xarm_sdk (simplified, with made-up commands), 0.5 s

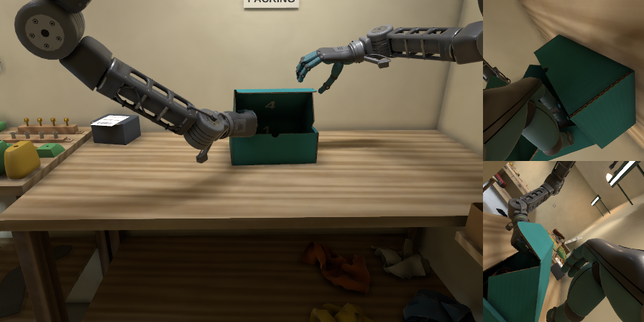R 427 -98 212, 20 52 -83, -23 85 48, 63, tips 15 8 125, 21 85 125, 4 86 125, -13 86 121. L 359 115 116, 99 10 -7, -9 99 11, 0, tips 15 -30 123, 21 -43 123, 5 -43 123, -13 -47 122. Base. Camera -640 119 397, 93 -1 -37, -1 -100 0
right.set_servo_cartesian([426.8, -98.4, 211.8, 149.9, 16.5, -174.5])
right.set_gripper_position(554)
right.move_thumb(15.2, 8.0, 124.7)
right.move_index(20.6, 85.5, 125.0)
right.move_middle(4.3, 85.7, 125.2)
right.move_ring(-12.5, 86.0, 121.2)
left.set_servo_cartesian([358.7, 115.2, 115.7, 119.7, 82.4, 125.3])
left.set_gripper_position(0)
left.move_thumb(15.5, -29.8, 123.3)
left.move_index(20.6, -43.2, 123.0)
left.move_middle(4.7, -42.8, 123.5)
left.move_ring(-12.8, -47.2, 121.8)
base.move(0.0, 0.0, 0.0)

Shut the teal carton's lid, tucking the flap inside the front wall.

right.set_servo_cartesian([412.2, -67.8, 171.1, 151.8, 12.0, -176.0])
right.set_gripper_position(556)
right.move_thumb(15.4, 7.6, 124.0)
right.move_index(20.5, 85.2, 124.8)
right.move_middle(4.3, 85.9, 125.3)
right.move_ring(-12.5, 85.6, 121.9)
left.set_servo_cartesian([357.6, 115.2, 114.9, 120.7, 82.2, 126.2])
left.move_thumb(16.8, -44.7, 118.3)
left.move_index(18.7, -30.0, 116.1)
left.move_middle(4.7, -42.1, 123.1)
left.move_ring(-12.8, -48.0, 121.7)
base.move(0.1, 0.0, 0.0)
